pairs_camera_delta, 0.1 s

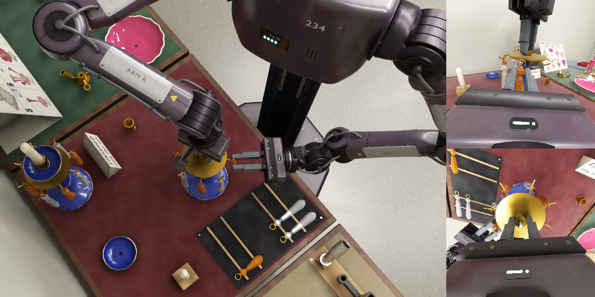R -47 13 1217, -2 33 94, -88 -46 14, 25. L 33 36 1258, -99 5 -15, -10 -94 32, 17. Base. Camera 1387, 2 -33 -95

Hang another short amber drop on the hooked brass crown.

R: position x=+0 y=+0 z=+0 grip=-25 | L: position x=-5 y=+1 z=+6 rotation rx=-0.3 ry=-1.4 rz=+0.5 grip=+19
